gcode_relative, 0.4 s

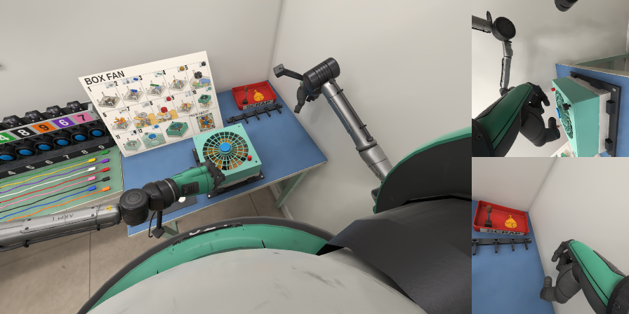R 491 -364 965, 1 0 -100, 81 -59 0, 20, tips 17 22 106, 17 72 108, 6 43 75, -10 40 66, -21 39 60. L 330 -2 948, 79 -31 -54, 35 94 -4, 14, tips 17 -26 106, 17 -68 108, 7 -43 72, -10 -41 62, -21 -39 57. Base. Head -15 59. Camera 72 -18 1434, 49 -13 -86, -26 -97 0

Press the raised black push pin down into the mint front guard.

T2 G91 G1 X-5.3 Y4.6 Z5.2 A0.5 B18.5 C15.2 S14.1
T2 M100 (ring) 0.1 0.2 3.4
T2 M100 (little) -0.4 0.4 2.0
